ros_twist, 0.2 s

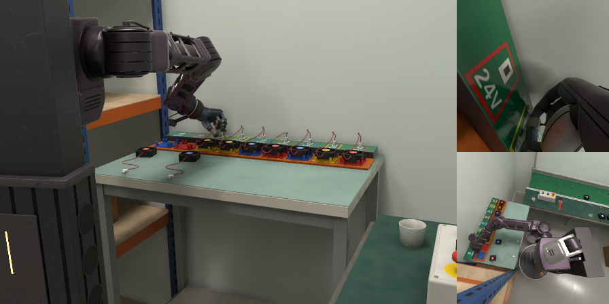R 631 -221 26, -9 -61 -78, 96 -27 10, 2, tips 13 29 89, 15 50 93, 5 37 53, -8 36 47, -18 35 43. Base. Camera -884 -584 379, 94 22 -25, 22 -98 -3

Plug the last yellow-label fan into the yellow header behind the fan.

twist: {linear: {x: -0.004, y: -0.001, z: -0.011}, angular: {x: -0.02, y: -0.03, z: -0.01}}
gripper: {position: 0.000}
thumb: {thumb_x: -0.004, thumb_y: 0.007, thumb_z: -0.001}
index: {index_x: 0.000, index_y: 0.000, index_z: 0.000}
middle: {middle_x: 0.000, middle_y: 0.000, middle_z: 0.000}
ring: {ring_x: 0.000, ring_y: 0.000, ring_z: 0.000}
little: {little_x: 0.000, little_y: 0.000, little_z: 0.000}
cmd_vel: {linear: {x: 0.000, y: 0.000}, angular: {z: 0.00}}
